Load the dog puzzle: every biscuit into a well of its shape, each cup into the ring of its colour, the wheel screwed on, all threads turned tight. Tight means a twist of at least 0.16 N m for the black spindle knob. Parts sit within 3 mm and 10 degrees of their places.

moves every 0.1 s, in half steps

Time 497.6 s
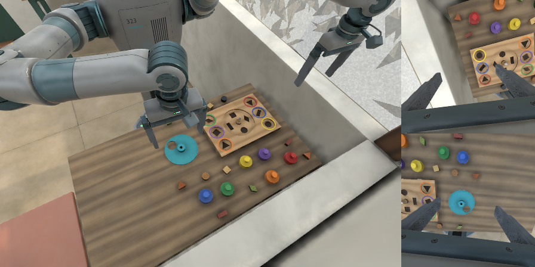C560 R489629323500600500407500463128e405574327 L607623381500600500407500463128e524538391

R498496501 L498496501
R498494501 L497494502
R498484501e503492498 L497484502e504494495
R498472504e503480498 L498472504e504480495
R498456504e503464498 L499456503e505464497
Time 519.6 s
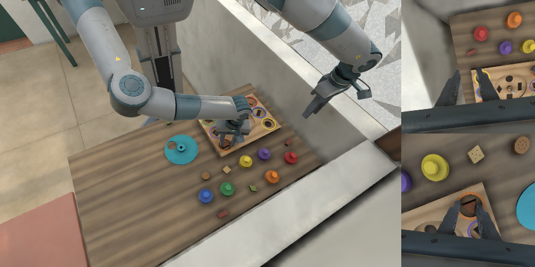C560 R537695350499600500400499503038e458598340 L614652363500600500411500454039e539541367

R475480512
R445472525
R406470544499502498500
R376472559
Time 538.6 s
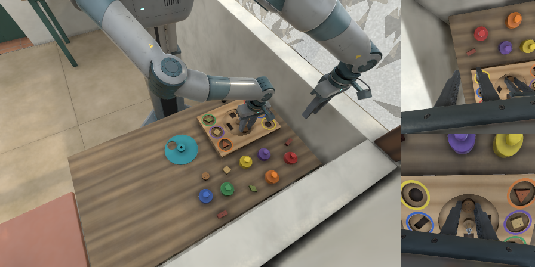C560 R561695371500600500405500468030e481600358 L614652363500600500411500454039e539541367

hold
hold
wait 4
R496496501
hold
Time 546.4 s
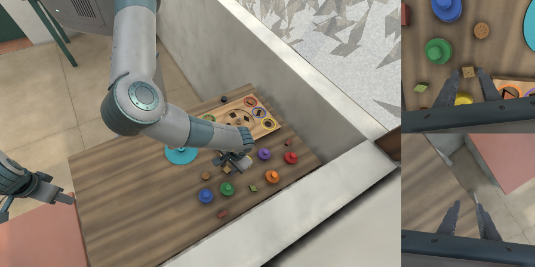C560 R388680287500600500404500528038e330588346 L537697322500600500434500575044e470578314

hold
L498500501
hold
L498498501500500500481
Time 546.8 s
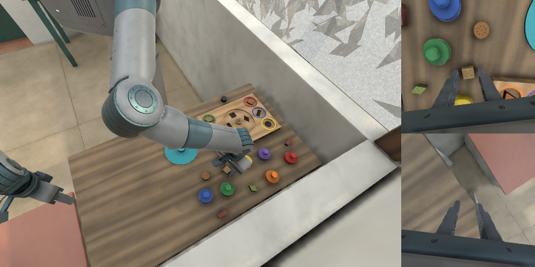C560 R388680287500600500404500528038e330588346 L537699322500600500434500575044e470579314

L499496503
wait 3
L499496503500500500497
hold
hold
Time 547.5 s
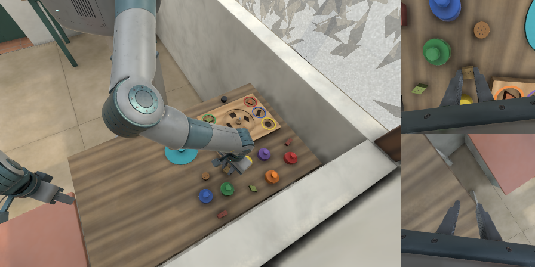C560 R388680287500600500404500528038e330588346 L537699322500600501434499575026e470579314

hold
hold
L497494502
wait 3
L500478514499494498500
L503460529499484498500
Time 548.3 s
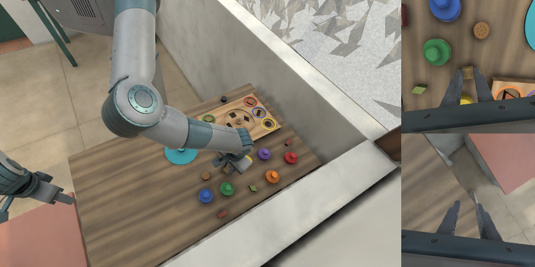C560 R388680287500600500404500528038e330588346 L536699322500600501434499575026e470579314

L510434561500466500500
L515416594500448500500
L522410622500436500500
L522412637500430500500
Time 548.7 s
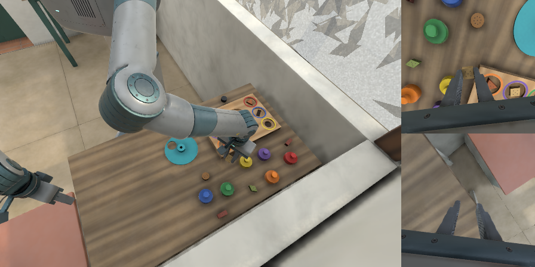C560 R388680287500600500404500528038e330588346 L539688334500600500418500557026e473570313

L523420646500430500500
L524430650501428502500e587452511
L525444655501428502500
L525458659501428502500
